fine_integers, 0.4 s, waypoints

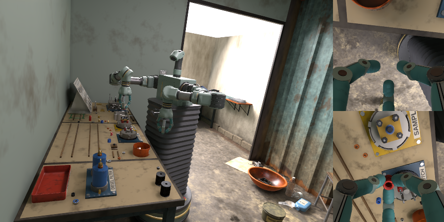R 442 -54 191, 0 0 -100, -40 92 0, 11, tips 0 -14 146, 12 7 146, -12 7 146. L 352 311 127, 0 -1 -100, 28 -96 1, 30, tips 0 23 146, 20 -11 146, -20 -11 146. Base. Camera 1125 1220 550, -63 -74 -24, -77 62 13
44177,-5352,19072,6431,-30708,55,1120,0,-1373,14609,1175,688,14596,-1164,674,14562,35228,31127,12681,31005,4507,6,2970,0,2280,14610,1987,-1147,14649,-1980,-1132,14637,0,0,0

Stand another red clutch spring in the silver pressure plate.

45092,9281,15080,6806,-30714,-26,0,0,-645,14257,276,-12,14096,-364,174,14162,35225,31125,12682,31012,4507,7,2989,0,2248,14609,1954,-1104,14665,-1920,-1062,14634,2,-2,0
